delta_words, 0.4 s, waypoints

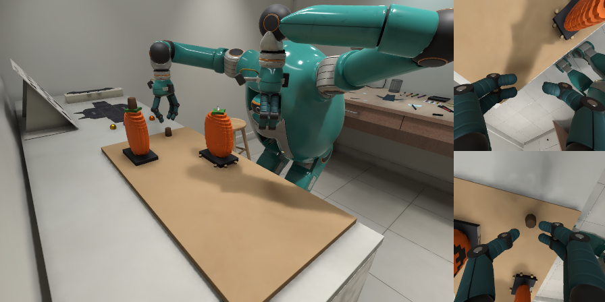R -231 312 929, 0 100 -1, 56 0 83, 30, tips 0 -25 144, 12 23 146, -12 22 146. L 103 221 599, -1 100 0, 10 0 99, 36, tips 0 28 130, 12 -26 131, -12 -26 131. Base. Camera 1206, 1 44 90, 100 -1 0

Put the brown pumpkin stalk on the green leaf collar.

R down 9 away 2 open 5t500498501i500503501m500504500 L right 0 tipaway 0 close 1t500500500i500500500m500500500 B500500500
